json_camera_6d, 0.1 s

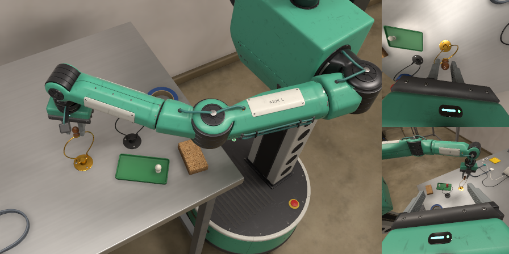R -162 -391 1252, 2 100 -9, -97 0 -24, 110. L -324 9 1291, -7 57 82, -99 -12 0, 28. Camera 1272, 7 -57 -82
{"right": {"position": [-0.162, -0.391, 1.252], "rotation": [0.235, -0.094, -0.968, -0.972, 0.000, -0.236], "gripper": 0.110}, "left": {"position": [-0.324, 0.009, 1.291], "rotation": [-0.102, 0.815, -0.570, -0.992, -0.124, 0.001], "gripper": 0.028}}

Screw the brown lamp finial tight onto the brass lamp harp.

{"right": {"position": [-0.162, -0.391, 1.252], "rotation": [0.236, -0.093, -0.967, -0.972, -0.001, -0.237], "gripper": 0.110}, "left": {"position": [-0.324, 0.009, 1.291], "rotation": [0.367, 0.780, -0.506, -0.927, 0.267, -0.262], "gripper": 0.028}}
